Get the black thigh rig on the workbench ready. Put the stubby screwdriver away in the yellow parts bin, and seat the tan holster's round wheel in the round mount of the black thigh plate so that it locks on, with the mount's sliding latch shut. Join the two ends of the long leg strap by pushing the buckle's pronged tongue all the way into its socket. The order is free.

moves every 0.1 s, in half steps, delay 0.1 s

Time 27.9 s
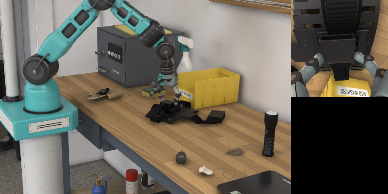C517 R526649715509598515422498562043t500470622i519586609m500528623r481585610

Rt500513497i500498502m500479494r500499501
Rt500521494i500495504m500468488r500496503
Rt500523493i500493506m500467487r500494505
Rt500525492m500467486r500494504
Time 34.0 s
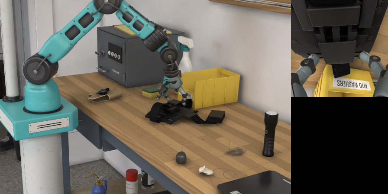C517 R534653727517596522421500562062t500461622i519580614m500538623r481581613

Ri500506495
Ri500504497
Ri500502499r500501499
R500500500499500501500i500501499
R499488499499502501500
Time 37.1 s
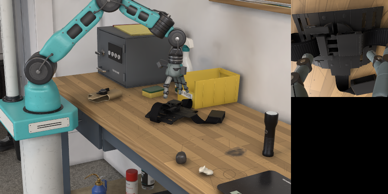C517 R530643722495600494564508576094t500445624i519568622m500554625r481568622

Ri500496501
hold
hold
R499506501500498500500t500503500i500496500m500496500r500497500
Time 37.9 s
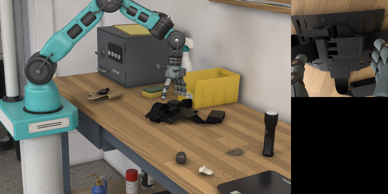C517 R530646723495600494563508577095t500444623i519554624m500553623r481554624

R500512500t500501500i500497500m500496500r500497500
R500514500
R500516500t500501499
R500518500t500500499i500501500m500499500r500501500
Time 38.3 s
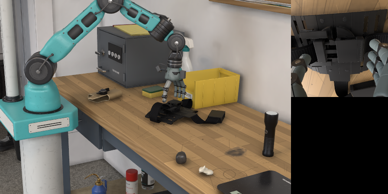C517 R530648723495600494563508577088t500447623i519550624m500550623r481550623

R500518500t500510501i500495501m500494501r500495501
Rt500500499i500500499m500499500r500499500
R500504500t500505500i500498500m500498500r500498500
Rt500498499i500501499m500502499r500501499
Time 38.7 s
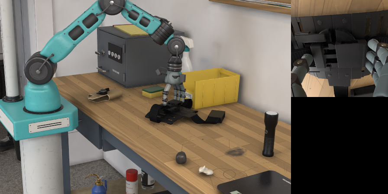C517 R530651723495600494563508577082t500451622i519548624m500547624r481548624

Ri500501500
hold
Rm500501500
hold
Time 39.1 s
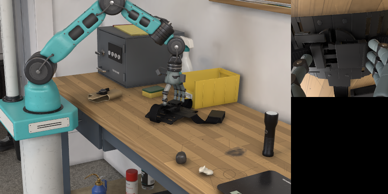C517 R530651723495600494563508577085t500449622i519549623m500549623r481549623

R501502499
R503506497
R503508497
R501508499
R500506500
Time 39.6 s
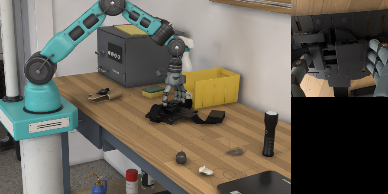C517 R530653722495600494563508577086t500449621i519549623m500550623r481550623

Rt500501501
hold
Rr500499501
hold
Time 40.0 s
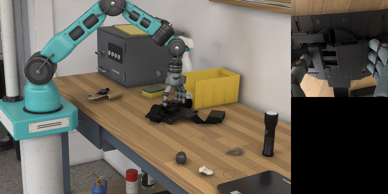C517 R530653722495600494563508577087t500448622i519549623m500550623r481550623

Rt500502500
hold
R500502500503500497500
R500500500506500497500r500499500
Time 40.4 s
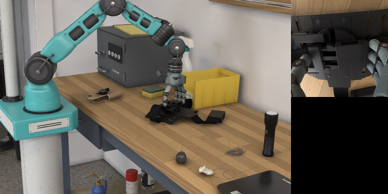C517 R530653722495600494563508577087t500448621i519549623m500550623r481550623

Rt500503501
hold
hold
Ri500492500m500492500r500493500
Ri500476500m500475500r500476500
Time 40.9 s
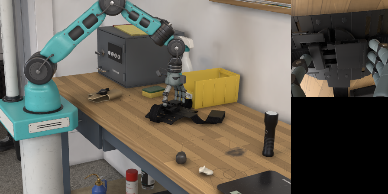C517 R530652722496600496563506577086t500449622i519549623m500549623r481549623

Ri500475501m500476502r500475501
Ri500478501m500479501r500476500
Ri500480499m500480499r500475496
Ri500485499m500480498r500475494
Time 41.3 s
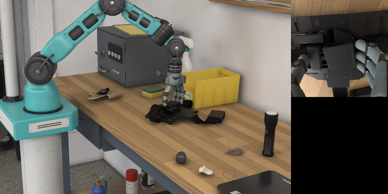C517 R530652722496600496563506577068t500446621i519526625m500528625r481528625

Rm500486498r500476493
Rm500492499r500480494
Rt500510502i500495499m500489498r500484496
hold
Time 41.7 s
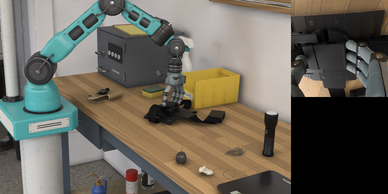C517 R530652722496600496563506577060t500442620i519516624m500516624r481515623

hold
hold
hold
Rm500501499
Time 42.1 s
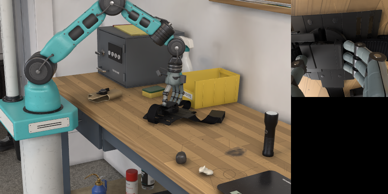C517 R530652722496600496563506577053t500443620i519513624m500511624r481510623

Rm500503499
Rt500509502m500502499
hold
Rt500508502m500499500
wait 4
Rt500509502r500495498
Rt500506503i500511503m500507503r500502501
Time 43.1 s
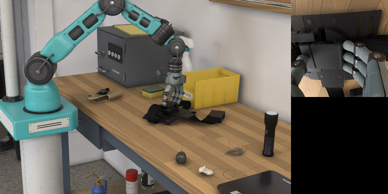C517 R530652722496600495563506577054t500444620i519513623m500513623r481510623

Rt500501503i500531504m500523505r500525506
R500506500501500499500t500495502i500553497m500539502r500555498
Ri500557486m500542498r500563488
Rt500494500i500539486r500546485
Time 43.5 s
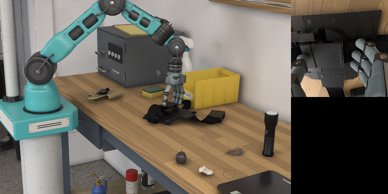C517 R530652722496600495563506577085t500441622i519551627m500540628r481546628

Ri500520489m500516496r500523489
Rt500498500i500511492r500511493
Rt500499500i500505496r500509493
Ri500505496
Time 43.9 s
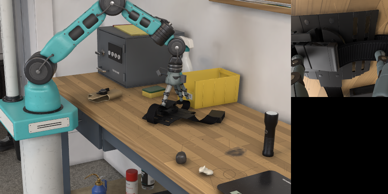C517 R530652723496600495563507577106t500435621i519580614m500562624r481580613

hold
Ri500503497
Rt500502501i500503497
Rt500503501
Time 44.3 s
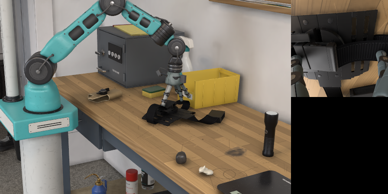C517 R530652722496600495563507577106t500434621i519584611m500563623r481586609

Ri500502498
R499498499t500505501i500503497m500497500
R499478499t500508501m500494500
R499462499503508497500t500510501m500491500
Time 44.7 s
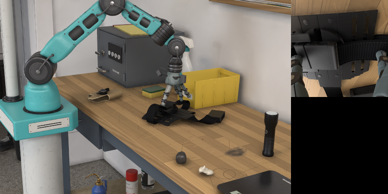C517 R530651722496600495563506577106t500437621i519583611m500561624r481586609

R499464499507530498500t500511500m500490499
R499476499511552500500t500511500m500490500
R499492496513564498500t500509500m500490500
R497498497514568497500t500506500m500489500
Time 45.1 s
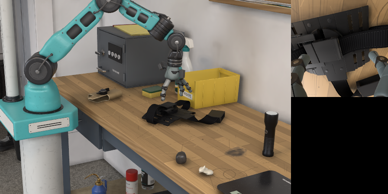C517 R530645722497600502581502558085t500449622i519583611m500549623r481586609

R497502497516570498500t500505500m500491500
R497504497516570498500t500506499m500496499
R497504497516570498500t500507499m500497500
R497502497516572498500t500502500i500503497m500490499r500499500
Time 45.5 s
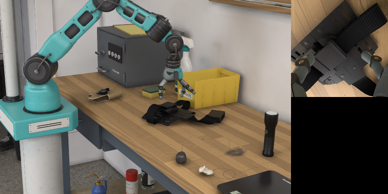C517 R529646722503599512599496511069t500456622i519583611m500539623r481586609

R497502497516570498500t500497500m500499500r500501500
R497504497516568498500t500499500
R499504499513564498500t500504499
R499504499511558500500t500505500i500502498
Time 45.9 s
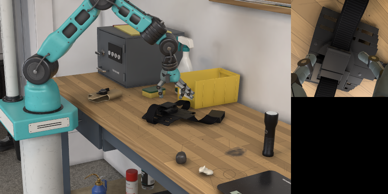C517 R529646721513597519592496461066t500456622i519582612m500537623r481586608

R499502499508544500500t500504500
R499500499506528500500i500502498
R497500500503512500500i500502498
R500500500
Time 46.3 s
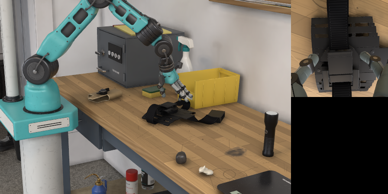C517 R529647721519596520577498437063t500460622i519581613m500538623r481586608

hold
hold
R497516497500500500500
R496532496500502500500
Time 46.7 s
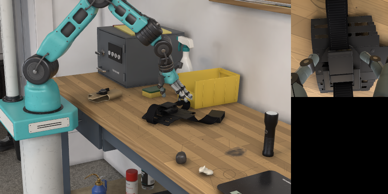C517 R529648721519596520577498437063t500460622i519580614m500538623r481586608

R496536496
R499528499
R500516500
hold
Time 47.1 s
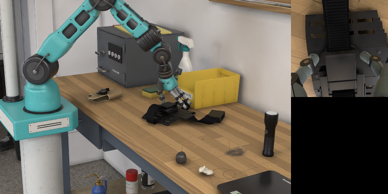C517 R528654720519596520577498436063t500460622i519580614m500538623r481586608

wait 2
Rt500501500i500506495m500496500
Rt500503500m500495500
Ri500506495m500495500
Rm500495500
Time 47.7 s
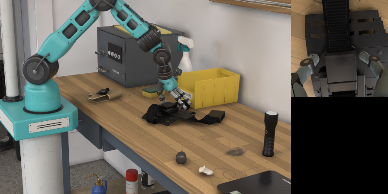C517 R528654721519596520577498436058t500461622i519584611m500535623r481586608

Rm500495500
Rt500501500m500495500
Rt500503500m500495500
Rt500504500m500495500
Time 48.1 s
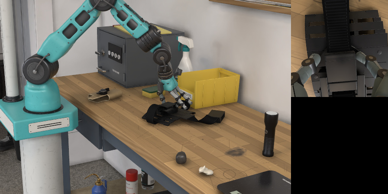C517 R528654721519596520577498436052t500463622i519586609m500530623r481586608

Rt500505500m500495500
Rt500505500m500495500
Rt500505500m500501500
Rt500502500m500501500
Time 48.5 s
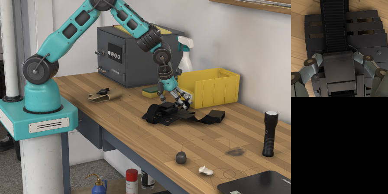C517 R528654720519596520577498436044t500467622i519586608m500526623r481586608

Rt500508499i500499501m500486497r500498502
Rt500516496i500496503m500472490r500496504
Rt500523493i500494505m500465484r500495504
Ri500495504m500467485r500495504
